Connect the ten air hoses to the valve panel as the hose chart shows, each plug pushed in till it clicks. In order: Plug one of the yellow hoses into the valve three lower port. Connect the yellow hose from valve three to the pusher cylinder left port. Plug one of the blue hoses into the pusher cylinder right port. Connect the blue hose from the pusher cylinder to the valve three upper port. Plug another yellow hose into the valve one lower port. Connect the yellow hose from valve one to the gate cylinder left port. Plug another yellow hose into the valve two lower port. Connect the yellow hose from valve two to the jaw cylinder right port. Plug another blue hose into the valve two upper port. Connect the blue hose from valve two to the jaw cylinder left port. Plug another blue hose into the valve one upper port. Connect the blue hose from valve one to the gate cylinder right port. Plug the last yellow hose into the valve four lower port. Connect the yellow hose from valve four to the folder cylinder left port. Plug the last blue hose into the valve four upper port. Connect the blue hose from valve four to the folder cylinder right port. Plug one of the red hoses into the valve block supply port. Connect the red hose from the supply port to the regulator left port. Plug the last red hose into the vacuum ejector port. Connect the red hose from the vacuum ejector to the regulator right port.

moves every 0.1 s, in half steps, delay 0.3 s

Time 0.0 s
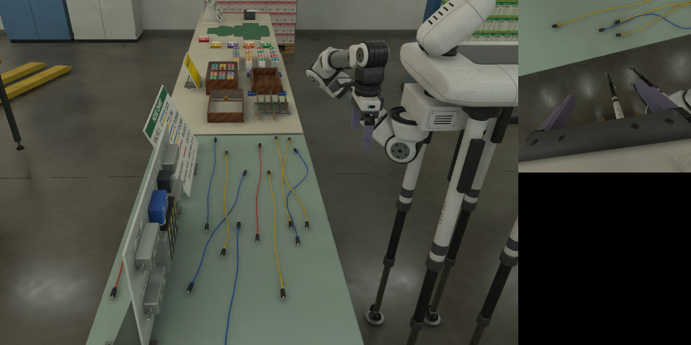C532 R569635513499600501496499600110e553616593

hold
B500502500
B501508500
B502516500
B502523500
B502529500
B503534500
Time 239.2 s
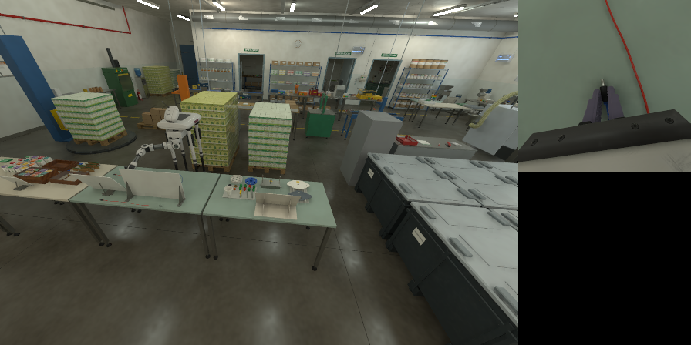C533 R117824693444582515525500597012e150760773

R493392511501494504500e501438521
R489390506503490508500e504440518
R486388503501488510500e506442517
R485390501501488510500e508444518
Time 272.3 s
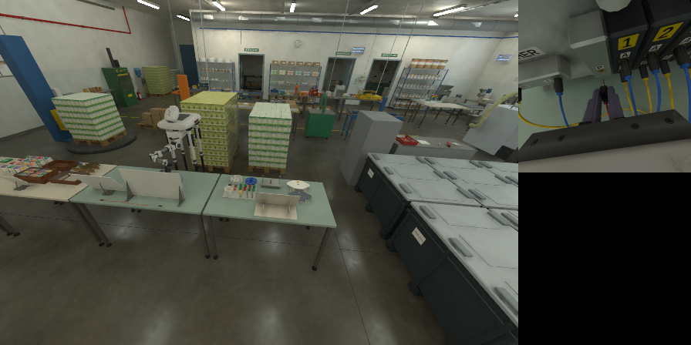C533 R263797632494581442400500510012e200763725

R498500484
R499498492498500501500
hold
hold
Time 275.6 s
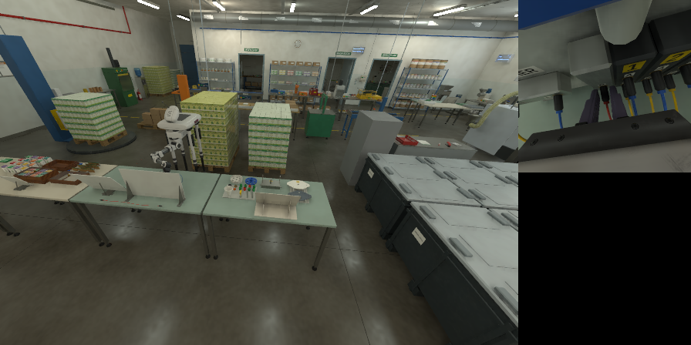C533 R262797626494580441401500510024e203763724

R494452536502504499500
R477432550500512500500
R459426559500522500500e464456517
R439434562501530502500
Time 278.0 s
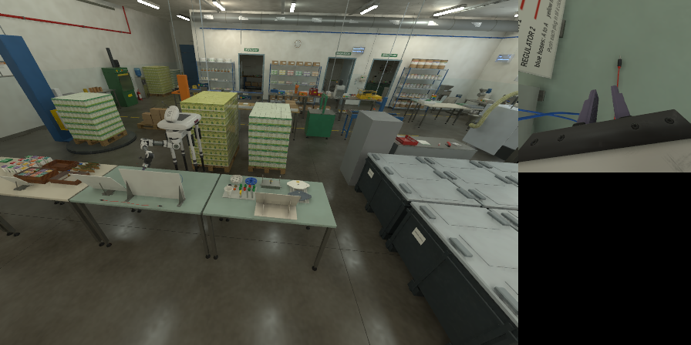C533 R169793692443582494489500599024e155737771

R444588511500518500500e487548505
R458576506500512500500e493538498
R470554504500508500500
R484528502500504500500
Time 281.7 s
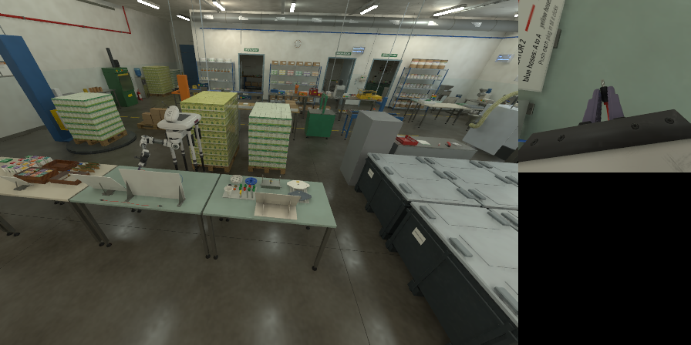C533 R159788695445582482470500595012e151733786

R590468447500466500500e512520445
R591474445500466500500e521504444
R593472444498466501500e528492446
R593472446498466501500e530492447
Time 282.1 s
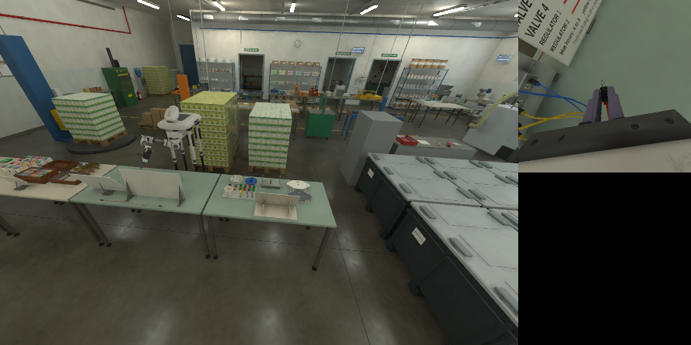C533 R180777684453582467443500582012e154733777

R592474447500466500500e532496446
R593474444499466498500e537494447
R593472444499466498500e539492448
R593472446500466500500
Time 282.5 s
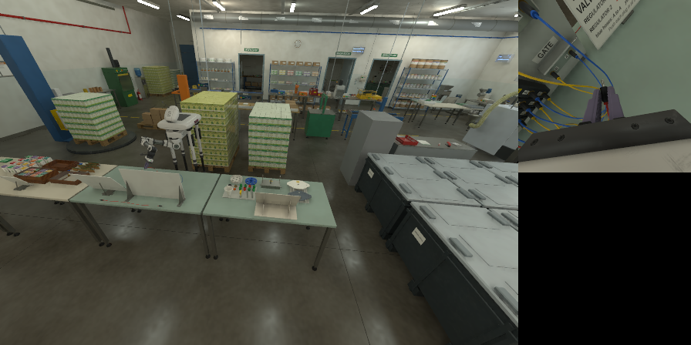C533 R201771672463582456423500564012e160731765

R593474446498466501500
R593474446497466499500e544500451
R593474446499466498500e549494453
R594474448500466500500
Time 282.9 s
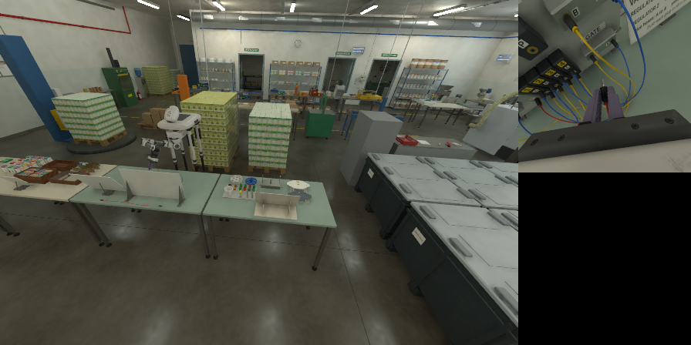C533 R219765661473581449411499546012e170731753

R595476450498468501500
R598482453497472499500
R599488457500476500500e567502455
R596500458500486500500e575502455
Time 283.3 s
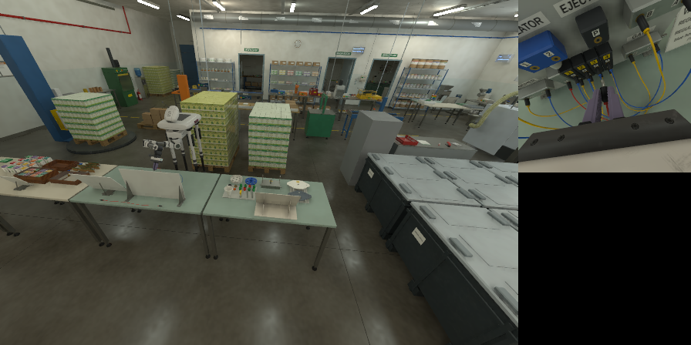C533 R242759649489581443402500519012e181731742

R586512455498494501500e575506459
R552518448e559512469
R516516448e541514477
R497508467
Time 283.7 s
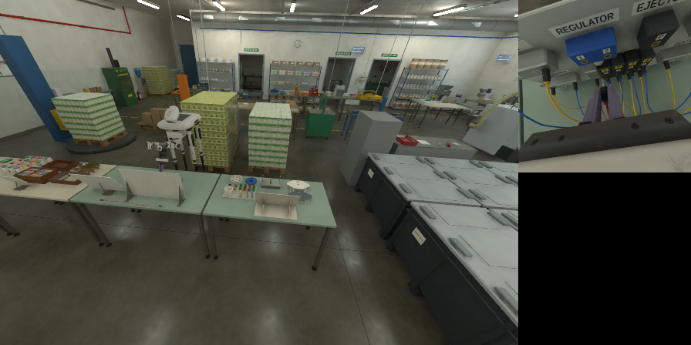C533 R260759640494581442401500510012e198732732

hold
hold
hold
hold
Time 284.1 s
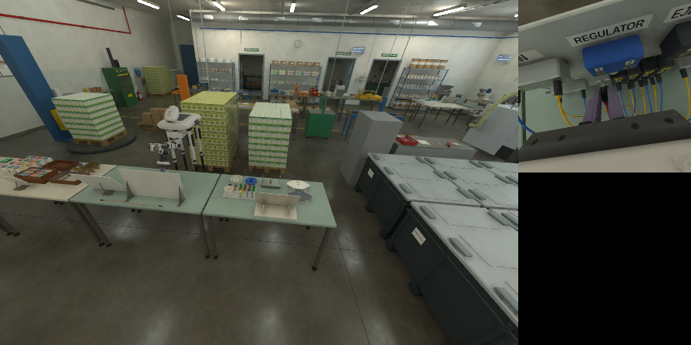C533 R262761633494581442400500510012e203734729

hold
hold
hold
hold
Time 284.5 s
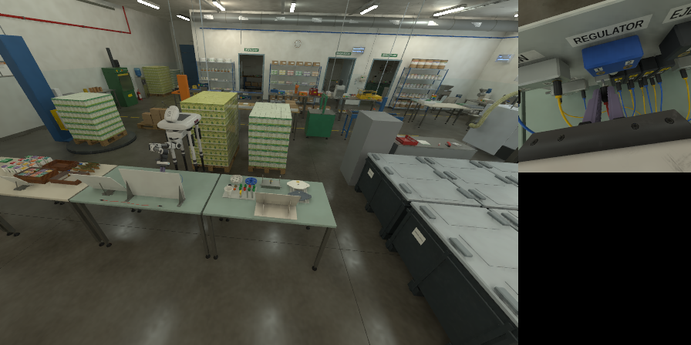C533 R262761633494581442401500510012e203734729

R499500492
R498502484500498500500
R498502477
R498502475
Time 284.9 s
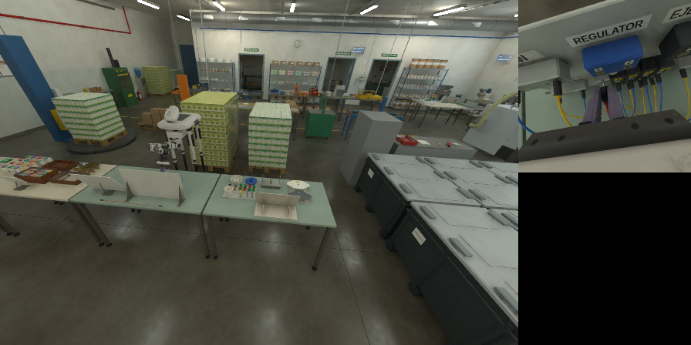C533 R262761632494581442401500510012e203734729

R499500485
hold
hold
R497502484496500499500
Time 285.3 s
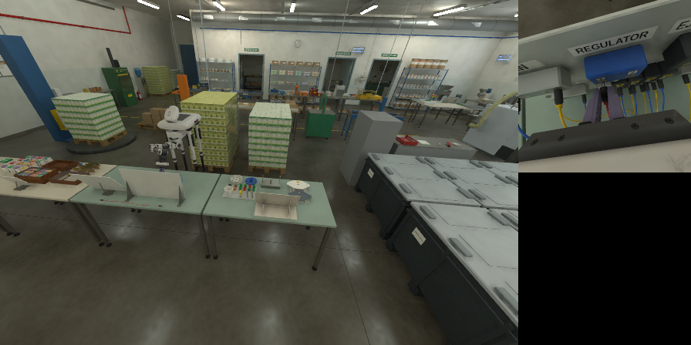C533 R262761629495581442400500509012e206735727

R496502476
R498502475494502500500
R496502472
R497502473492500501500
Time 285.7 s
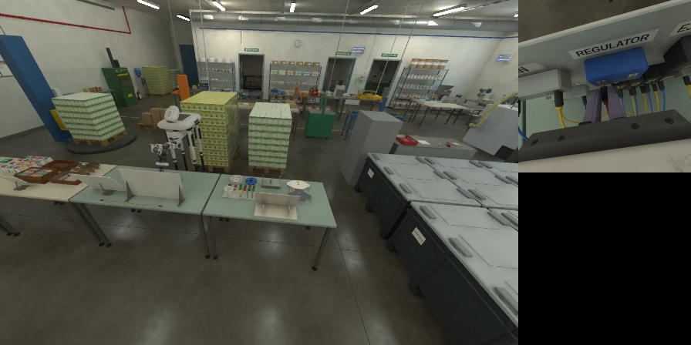C533 R261761627495581442400500509012e207736727

R497502473
R497502473489500500500
hold
R497504473
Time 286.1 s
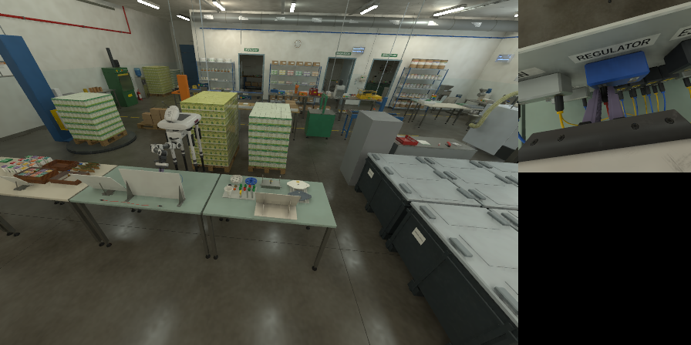C533 R261761626494581441400500510012e208736727

hold
R496504476
R499502490494498500500
R499502503497498499500e487490507
R499502504500500500500e492492507
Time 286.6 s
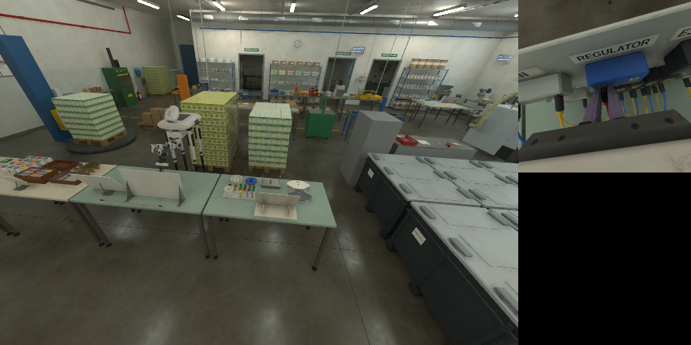C533 R261761626494580440401500510012e208736727

R499502504
hold
hold
R500500500500500500500
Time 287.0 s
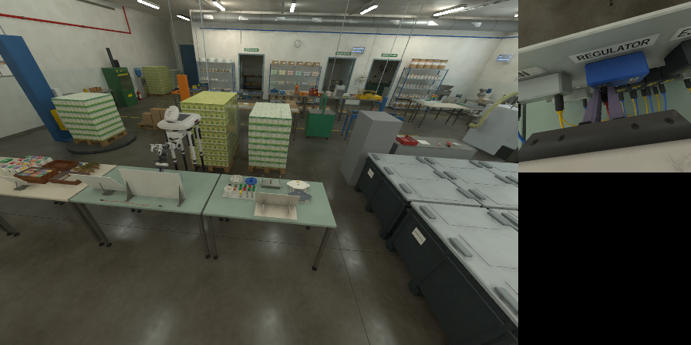C533 R261761626494579440400500510012e206735727

hold
hold
hold
R501500502500500500512
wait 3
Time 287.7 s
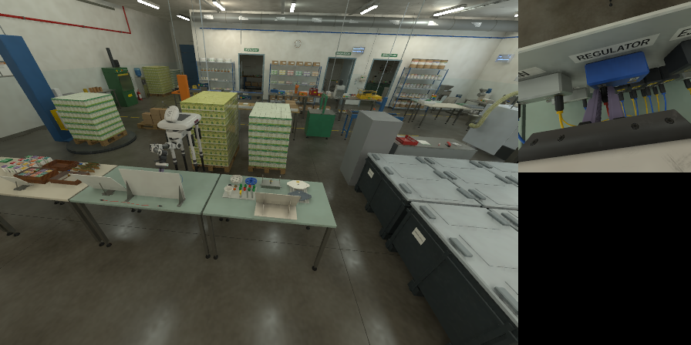C533 R261761626494579439400500509012e207735727

R498492507502500499500
R500474523
R496454544
R484440565e459480523
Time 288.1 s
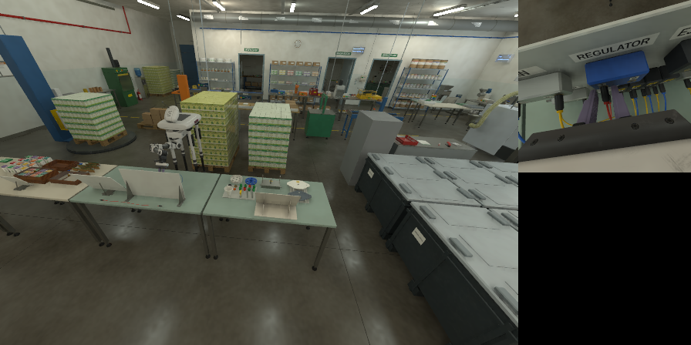C533 R261760627494580440400500509024e206735728

R470436578e445484530
R459444582498502501500e432492536
R451450585e432504535
R447454586500500500500
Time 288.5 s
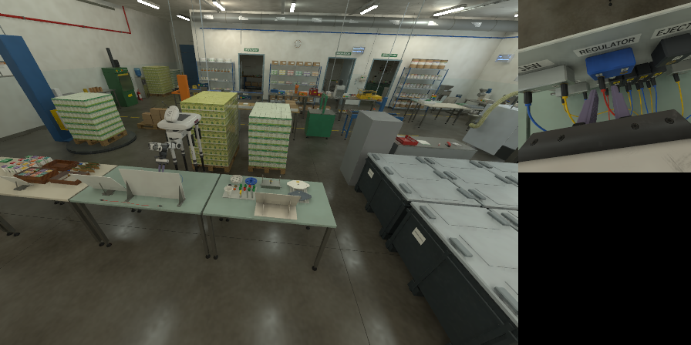C533 R258749640494580440400500509024e198730733

R446456587500500500500
R446456587
R446454587498500501500e441486557
R447456586e445486560
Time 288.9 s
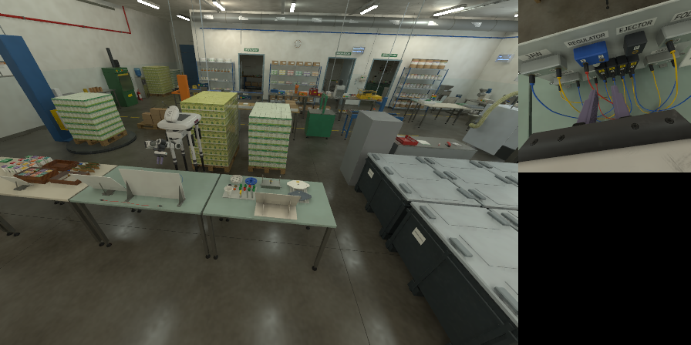C533 R249740656494579439400500509024e183730741

R447456586499502498500e449486560
R447456586499502498500e452480568
R446456587e455482571
R446456589500500500500
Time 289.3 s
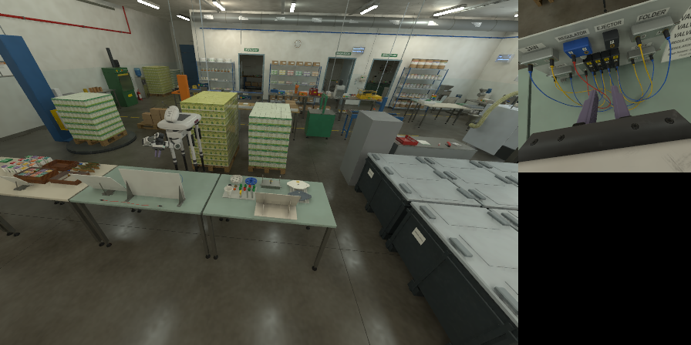C533 R237729678494577437400500510024e170727754

R452458580498500501500
R459466565
R472478546
R486490522
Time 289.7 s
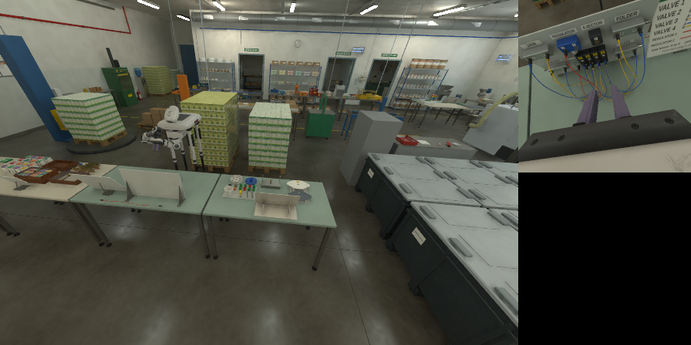C533 R226720697494577436400501510024e161725768

hold
R500500500
hold
B501500501
